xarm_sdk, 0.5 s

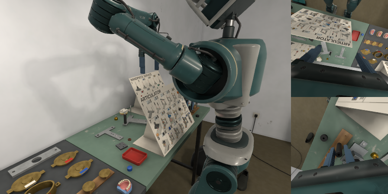R 276 -372 52, -1 0 -100, 70 71 -1, 28. L 335 61 392, -1 0 -100, 0 100 0, 110. Base. Camera -85 700 510, 54 -78 -32, -82 -57 -1
right.set_servo_cartesian([275.6, -372.3, 52.2, -179.4, -0.2, 135.4])
right.set_gripper_position(217)
left.set_servo_cartesian([334.6, 61.0, 391.6, 180.0, -0.4, -179.9])
left.set_gripper_position(850)
base.move(0.0, 0.0, 0.0)

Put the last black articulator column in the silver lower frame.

right.set_servo_cartesian([275.6, -372.4, 52.3, -179.4, -0.2, 135.4])
right.set_gripper_position(186)
left.set_servo_cartesian([334.7, 61.0, 391.5, 180.0, -0.4, -179.9])
